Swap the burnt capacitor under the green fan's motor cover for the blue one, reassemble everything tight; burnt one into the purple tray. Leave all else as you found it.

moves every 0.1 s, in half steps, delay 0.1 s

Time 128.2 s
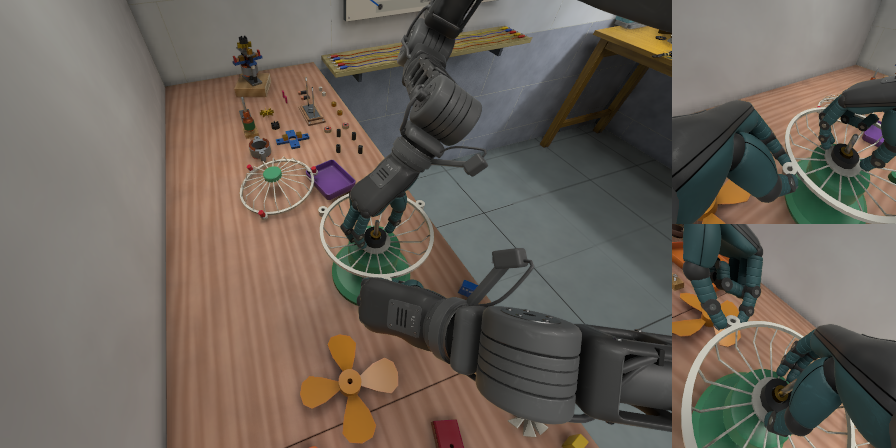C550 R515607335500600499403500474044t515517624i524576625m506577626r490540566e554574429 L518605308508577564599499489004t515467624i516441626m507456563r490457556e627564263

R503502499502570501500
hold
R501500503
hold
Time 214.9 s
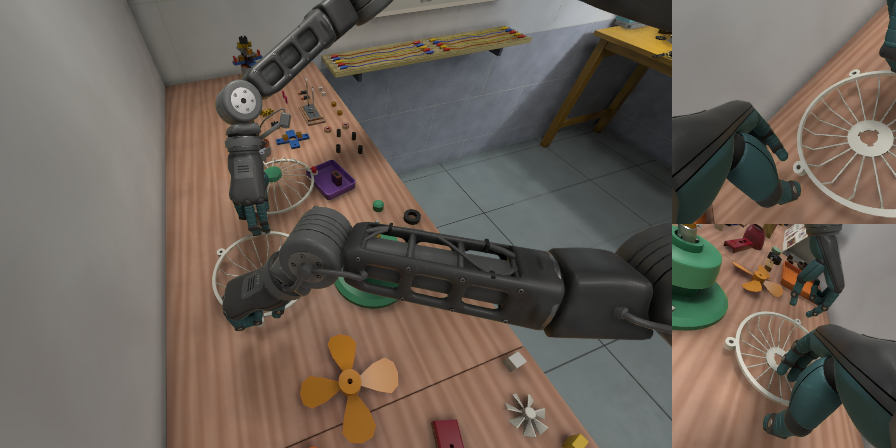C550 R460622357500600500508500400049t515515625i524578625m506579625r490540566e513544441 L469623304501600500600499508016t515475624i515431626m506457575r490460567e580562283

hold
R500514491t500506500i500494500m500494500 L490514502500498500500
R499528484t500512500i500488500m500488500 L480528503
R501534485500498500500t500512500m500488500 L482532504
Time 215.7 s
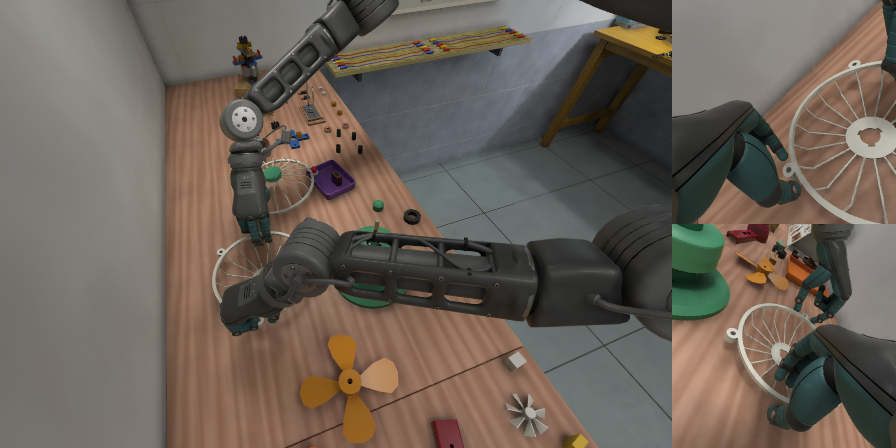C550 R460629355500600500509500400027t515526624i524568625m506568625r490540565e514546435 L466631305502600500600498509016t515475624i515431626m506457575r490460567e576561287

Rt501510498i499495499m500494499r500500497
Rt500502500i500499500m500501500r500501500
Rt500505499i500498499m500499499r500500499
Rt499494501i501502500m500502501r500500502
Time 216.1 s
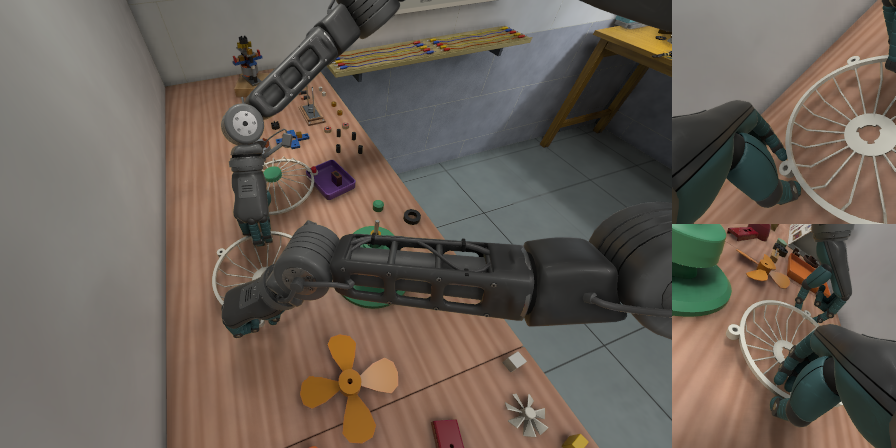C550 R460631354500600500509500400016t516533623i523564625m506564624r490540564e514547434 L466632305501600500600499509016t515475624i515431626m506457575r490460567e575561288

Ri501501501
Rt499500501i500498501m500497501 Lt500494500i500507500
hold
Ri500494500m500495500 Li501507500
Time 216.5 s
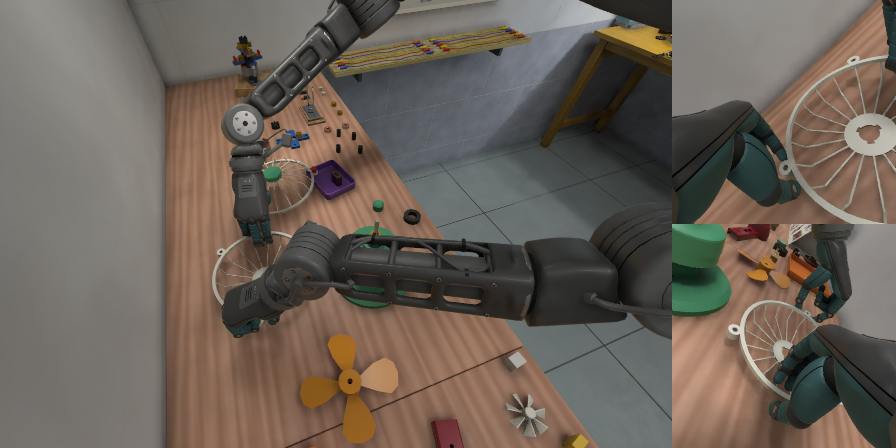C550 R460631354500600500509500400016t515532624i523563626m506562625r490540566e514547434 L466632305501600500600499509010t515471624i515436626m506457575r490460567e575561288

Rt500504500i500495500m500495500 Lt500495500i501507500
Rt500504500i500495500m500495500 Lt500496500i501507500
Rt500504500i500494500m500495500 Lt500498500
Rt500504500i500494500m500495500 Lt500494498i501508497m500500499r500500499
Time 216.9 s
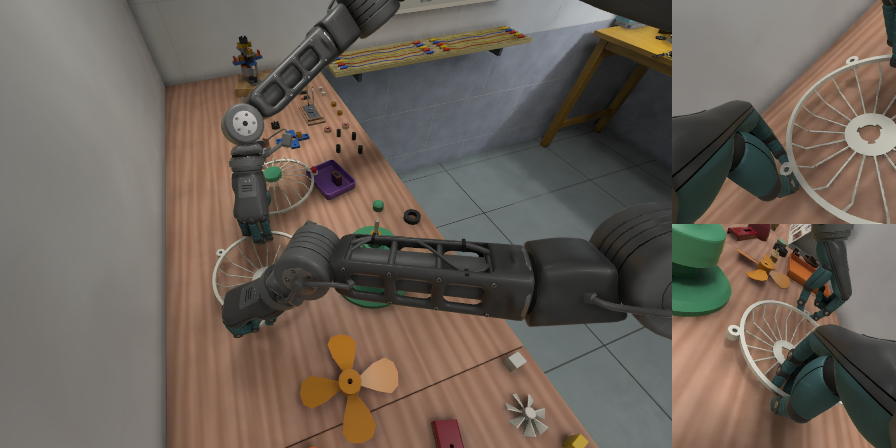C550 R460631354500600500509500400006t515536624i524557626m506557625r490540566e514547434 L466632305501600500600499509006t515469625i516440627m506457575r490460567e575561288

Rt500504500i500494500m500495500 Lt501487496i502513495m500500497r500500497
Rt500501499i500498499m500499499 Lt502481493i503517492
Rt501507497i499496498m500498498r500500499 Lt501484495i502513495m500500497r500500497
Rt502515495i498494497m499495497r500500497 Lt501490497i501508497m500500497r500500497
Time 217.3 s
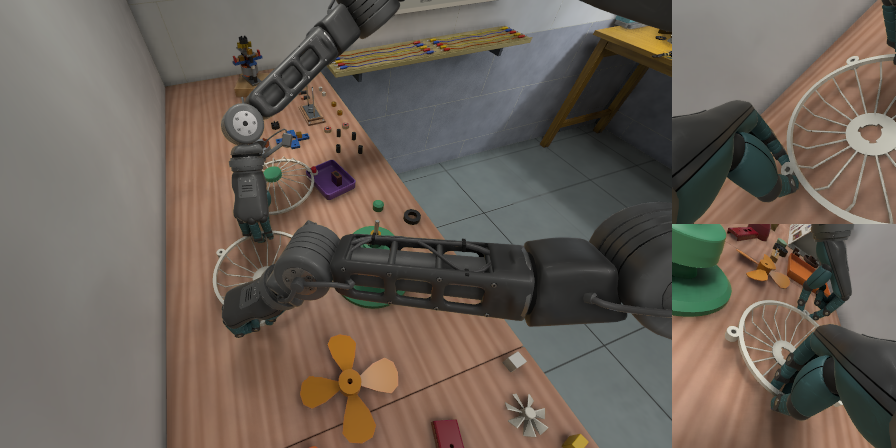C550 R460631354500600500509500400003t515536624i524554626m507554625r490540566e514547434 L466632305501600500600499509004t515468624i516442625m506456572r490460564e575561288

Rt502518494i498492497m499494497 Lt501493498i501507498m500500497r500500497
R500492500r500500497 L500492500m500500497r500500497
R500480500i498491497m500493497r500500497 L500480500t501493498m500500497r500500497
R502462501 L502464501m500500497
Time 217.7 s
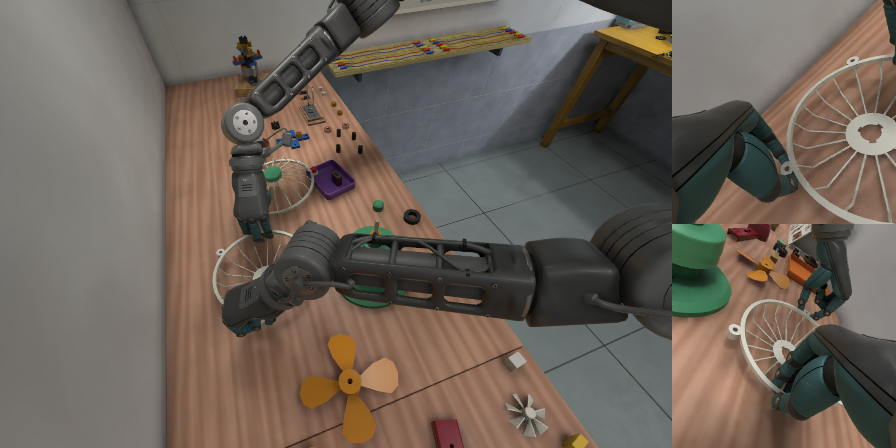C550 R460630355499600500509500400001t515538624i524554626m506554625r490540562e514547434 L466631305501600500600499509005t515468624i516441626m506456569r490460560e576561288

R507448499i498491496r500500497e489478535 L506448501500498500500m500500497r500499498
R520428501r500501497 L518428500
R535408502 L535408502m500499498r500499499
R548394502 L548394502t501491498i501509497m500499498r500499498
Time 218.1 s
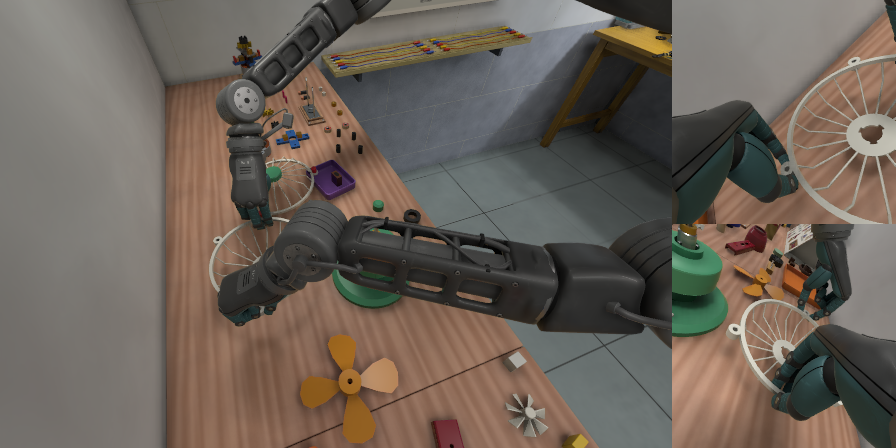C550 R462617355499600500509500400001t515538624i524554625m507554625r490541559e512543441 L469619305501600500599499510005t515468624i516441626m506456565r490459558e579562285

R557388503r500501498 L555388503t501489497i501511496m500499498
R563390504 L561388504t502487496i502513495r500499499
R570394505 L570394505t502486496i502514495m500500499r500499499e535498462
R588416505r500501499 L587416507t502484495i502515495e547502461
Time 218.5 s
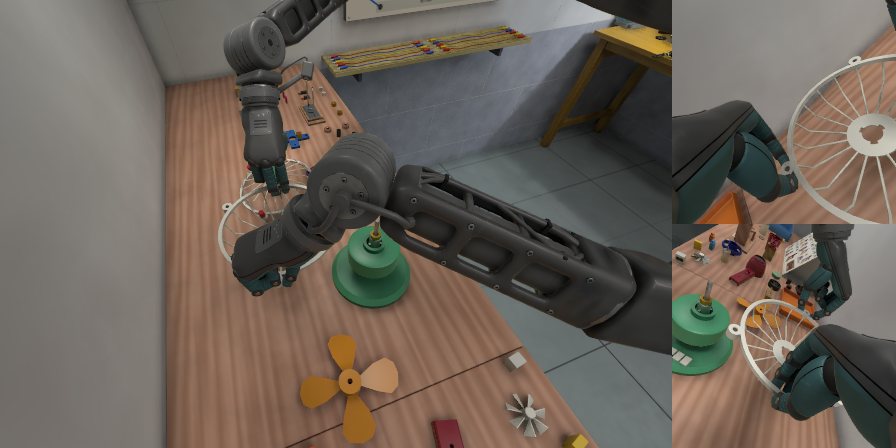C550 R474595355499600500509500400001t515538624i524554625m507554625r490542556e512535455 L480596306501600500599499510005t515468624i516442625m506455563r490458556e587564277

R606446503 L607446506t502483494i503516494
R623476505 L623476510i503516494
R630492506e524490541 L630494511t502484495
R616502506 L617506509
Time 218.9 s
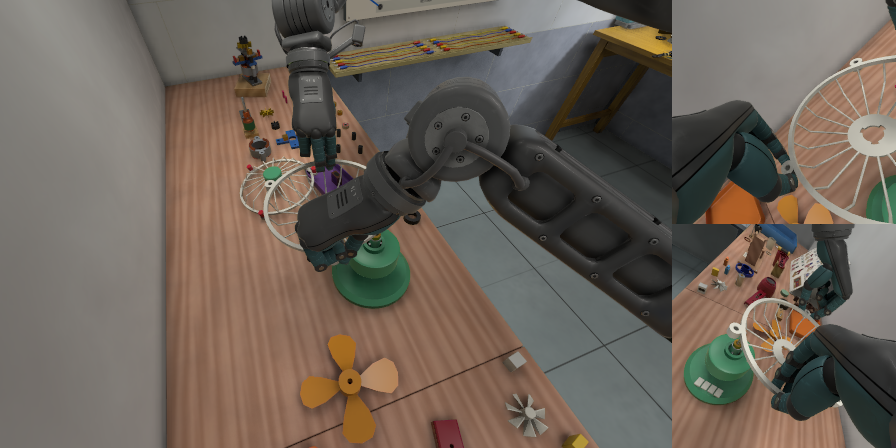C550 R499584357499600500509500400001t515538624i524553625m507554625r490543556e517530468 L506586308501600500599499510004t515467624i516442626m506455563r490457556e605566269

R593514503 L593516508
R560516502 L561518504
R529510501 L528510503
hold
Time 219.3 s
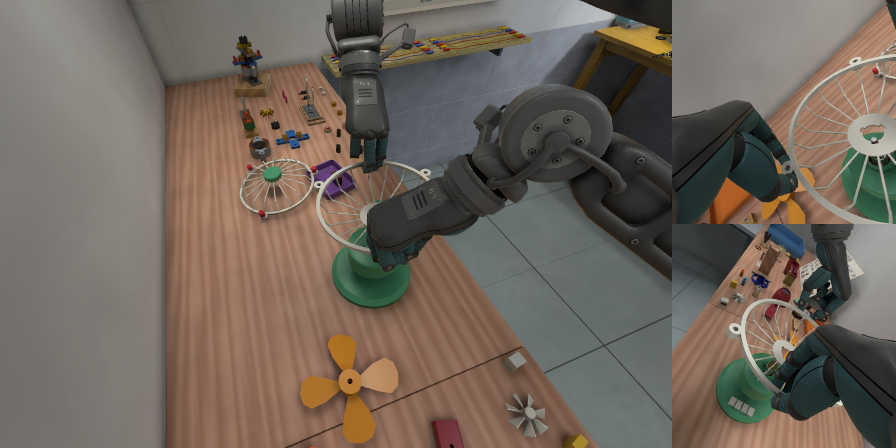C550 R513587358499600500509500400001t515538624i524553625m507554625r490543556e520531471 L520588309501600500599499510004t515467624i516442626m506455563r490457556e618566266

hold
hold
R504530497500502504500 L500530500500502504500t502492498i501509497m500500499
R504558497498504508500 L498558499498502508500t502490497i501510496
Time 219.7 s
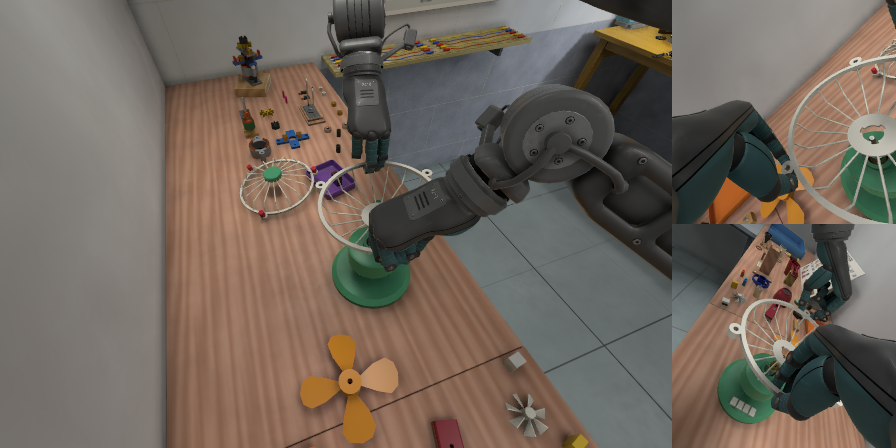C550 R513587358499600500509500400001t515538624i524553625m507553625r490543556e520531471 L519588309501600500600499510004t515467624i516442626m506455563r490457556e618566266

R508564497498502508500 L503562499499502506500t502488496i502512495
R503546499 L502546501t502486496i502514495
R498532499 L498532499t502485495i502515495
R498526499 L498526499499500502500t503484495i503516494
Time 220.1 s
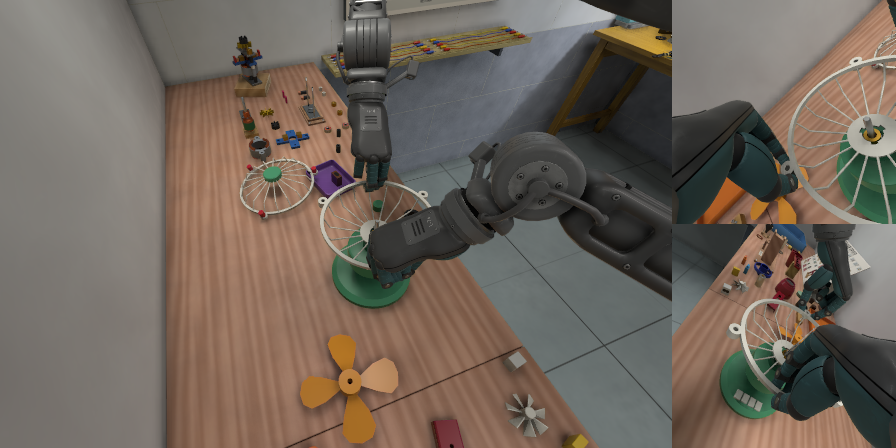C550 R514598358494600499508499400001t515538624i524553625m507553625r490543556e522535470 L519599308498600499600503509004t515467624i516441625m506455562r490457556e623566266

R500516500 L500514500i503517494
Lt502489497i502512496
Rt501517493i498493497 L499500502t501493498i501507498
Lm500500501
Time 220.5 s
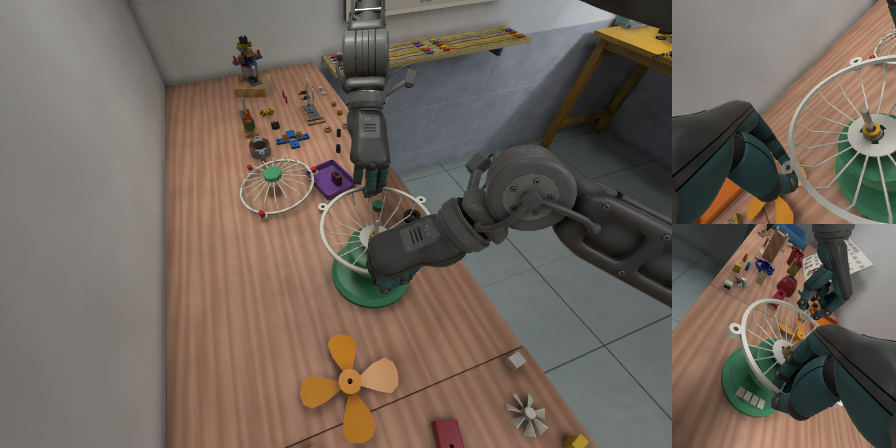C550 R514601358494600499508499400001t515538624i524553625m507554625r490543556e523536470 L519602308497600499600503509004t515468624i516441626m506455562r490457556e624566267

hold
Lr500500501
R500506500 L500506500
R500516500 L500516500
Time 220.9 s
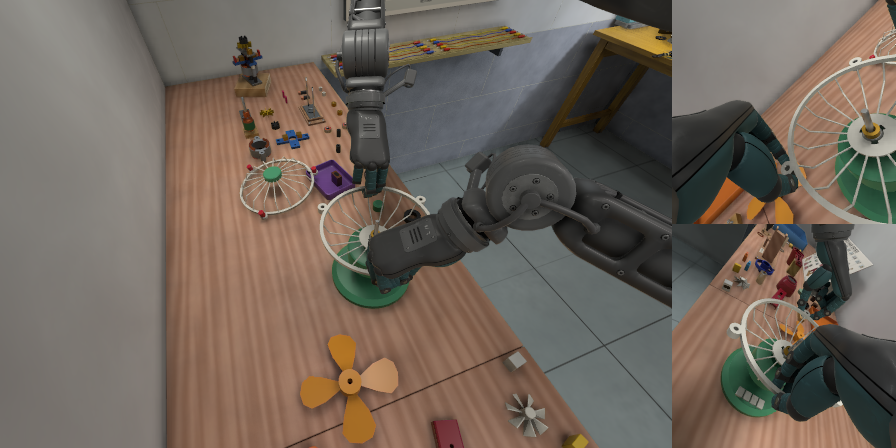C550 R514601358494600499508499400001t515538624i524554625m507554625r490543556e523536470 L519602308497600499600503509005t515468624i516441626m506455563r490457556e624566267

R501520498 L500518500
L500510500
hold
R500500500 Lt502492498i501509497
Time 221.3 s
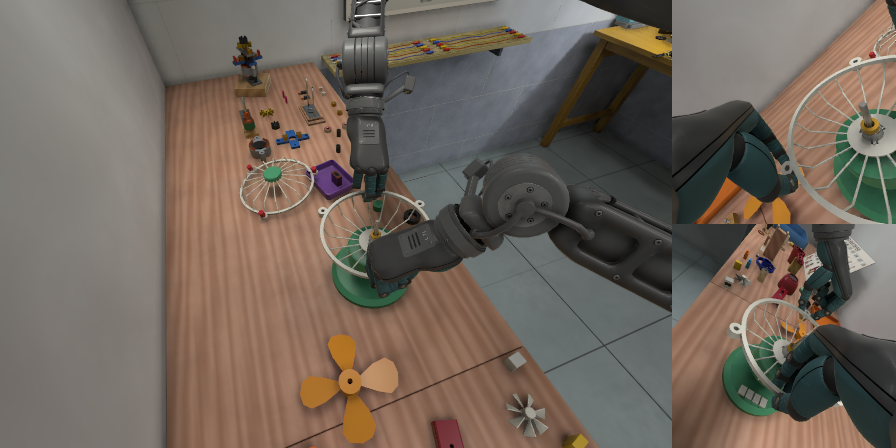C550 R514604358494600499508499400001t515538624i524553625m507554625r490543556e523537469 L519605308497600499600503509005t515468624i516441626m506455563r490457557e625566267

Lt502490497i502511496
Rt500508498i499496499m499497499 Lt501495499i501505499
Rt500499500i500499500m500499500 Lt499500500i500499500
Rt500498500i500502500m500502500 L500500500504502500500t500502500i500497500
Rt500496500i500504500m501504500 L499500497513504500500t500504500i499496500
R500494500t500491500i501513500m500513500r500499502 L501502494525506499500t500509500i499490500m500500502r500501502
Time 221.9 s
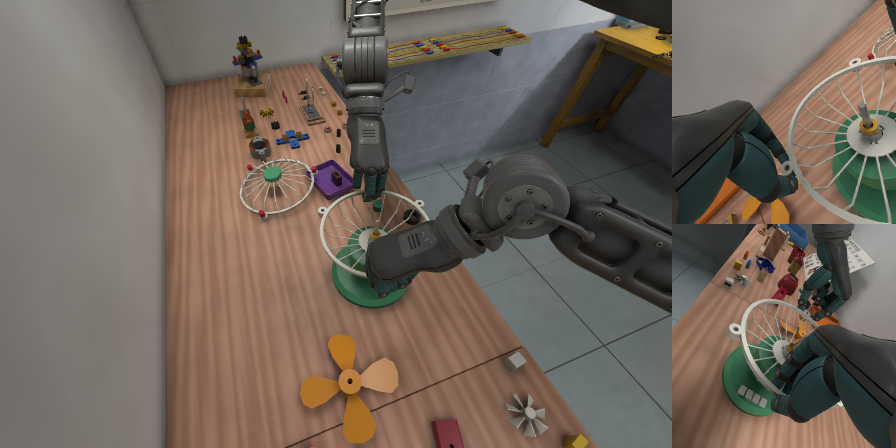C550 R514604358494600499508499400005t515535624i524555625m507555625r490543556e523537469 L519605309497600501600503508007t515469624i516439626m506455563r490457557e625566267

R500480500t500477500i500524500m500524500r500499505 L500502491532508499500m500499504r500501505
R507464504500498500500t500481500r500499506 L501500489537508499500t500504500i500494499m500501504r500502506e514474460
R519456512501494498500t500488500r500499505 L500500491541510499500m500501507r500502506
R546466528502486496500r500499505 L500500491541510499500m500501506r500501505
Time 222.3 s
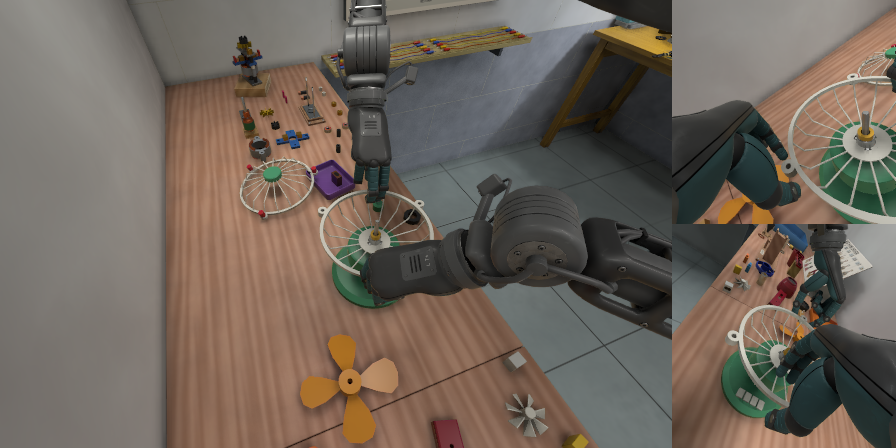C550 R515598359495600499509500400048t515515624i524578625m507578625r490542562e523535471 L520605308499596528600501502018t515476624i515430625m507456568r490459563e628561259

R578488549500478496500r500499504 L498500490542510497500m500500502
R593528559500474496500 L499502493540510496500m500500502
R585568553502476496500 L501504494539510495500m500500502
R566600538502482496500 L501502494533508497500
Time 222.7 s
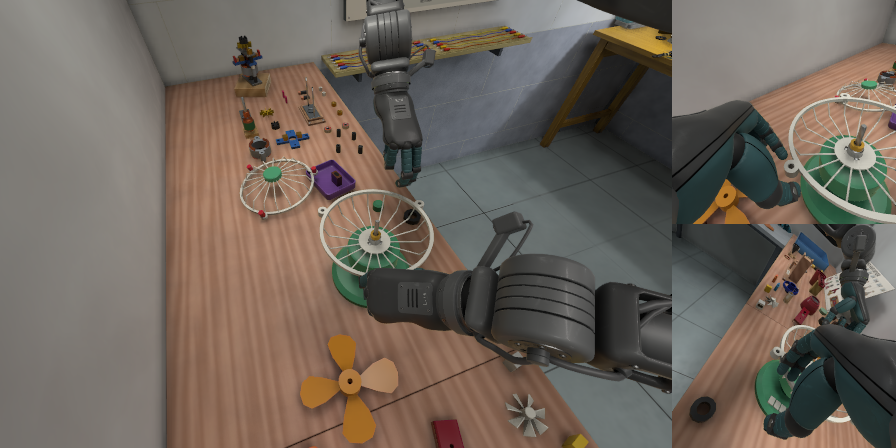C550 R532602369497600499525500403050t515515624i524579625m507579625r490541565e528531479 L520605307503584554600499495018t515476624i515430625m507456572r490459566e628556253

R549616528502486496500 L498500495526506498500m500500502
R536610521502490496500e509530487 L498500499517504498500
R527592518501492498500
R514560512500494500500 L500500500
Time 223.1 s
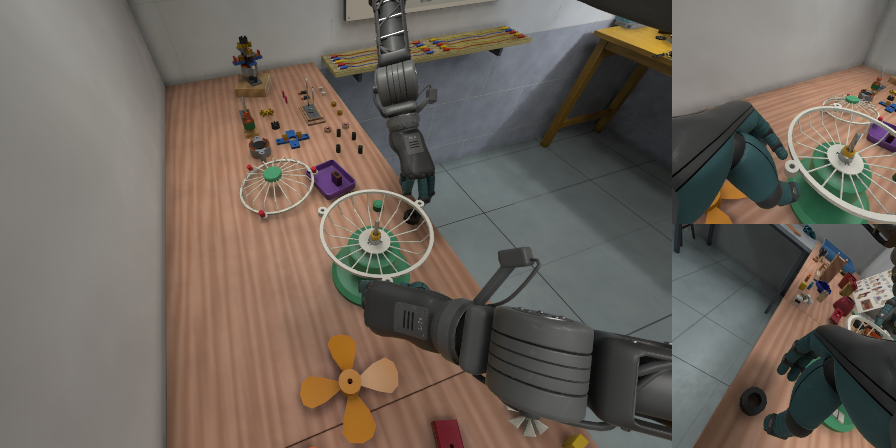C550 R540622374499600500533500405050t515515624i524579625m507579625r490541565e531536478 L520605307506577564600499492018t515476624i515430625m507456574r490459566e627556253

R509530505
hold
hold
hold
hold
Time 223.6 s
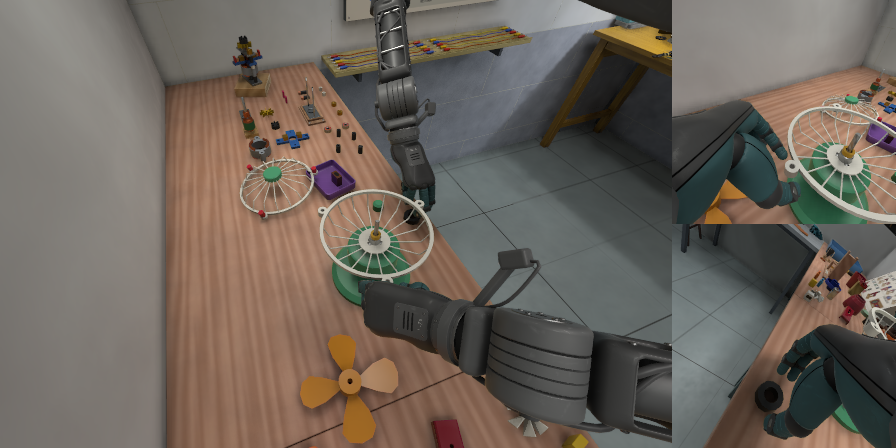C550 R541628375499600500534500406050t515515624i524579625m507579625r490541565e532539476 L519605307506577564600499492018t515476624i515430625m507456574r490459566e627556253

hold
R497498501
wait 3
R506512489 L499500502t500496500i500503500
R507524481 L498500504
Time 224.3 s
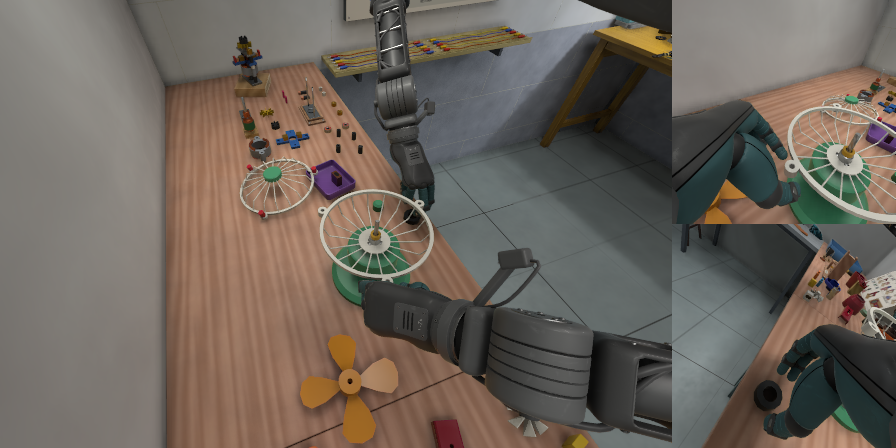C550 R541627375499600500534500406050t515515624i524579625m507579625r490541565e531539476 L520605307506577564600499492018t515476624i515430625m507456574r490459566e627556253

R509530482 L500500504t500496500
R504530493 L500500504t500496500i500503500
R500528500 L499500506i500503500
R500526500 Lt500497500i500503500
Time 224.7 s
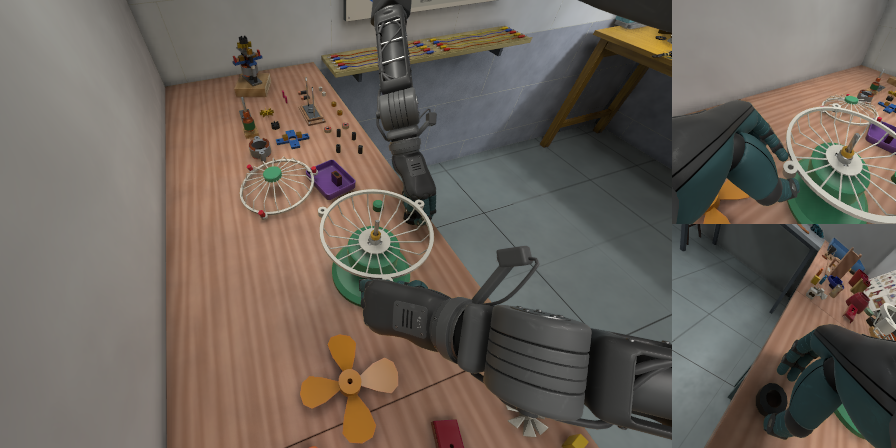C550 R542634372499600500534500406050t515515624i524579625m507579625r490541565e532543473 L519605308506577564600499492011t515471624i515433625m507456574r490459566e627556253

R500516500 Lt500497500i500503500
Lt500497500i500503500
Lt500496500i500503500
Lt500496500i500504500
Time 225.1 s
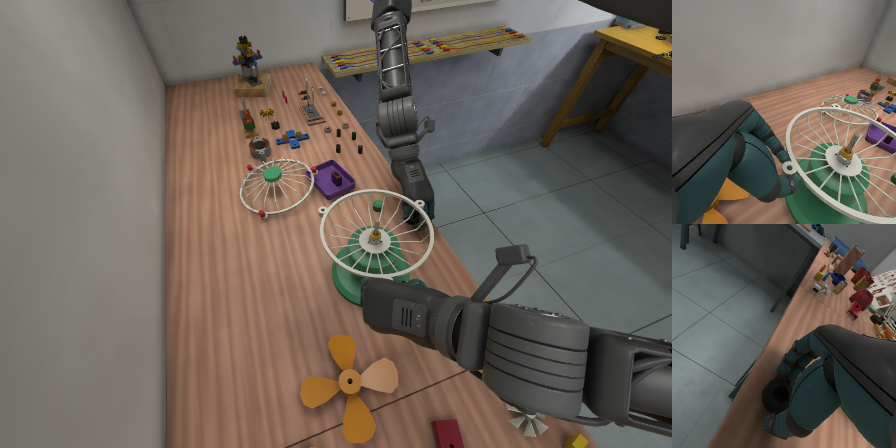C550 R542636372499600500535500406050t515515624i524579625m507579625r490541565e532544472 L519605308506577564600499492007t515468624i515436625m507456574r490459566e627556253

Rt500505500i500495500m499495500 Lt500501500
R500500500 Lt501500500i500501500
Rt500505500i500495500 Lt501493498i501506498m500500499r500500499
Rt500504500i500495500m500496500 Lt502485495i502511496m500500497r500500497
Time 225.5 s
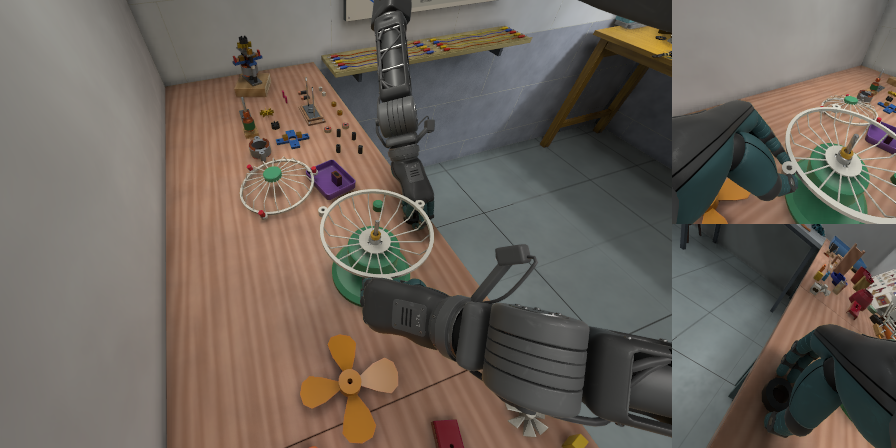C550 R542636372499600500534500406043t515518624i524576625m506576625r490541565e532544472 L519605308506577564600499492006t515468625i515438625m507456574r490459566e627556253

Rt500504500i500495500m500496500 Lt502482494i503515495
Rt500504500i500495500m500496500 Lm500500497r500500497
Rt500499500i500495500m500496500 Lt501489497i501510497m500500497r500500497
Rt500503499i500499500m500499500 Lt500494498i500506498m500500497
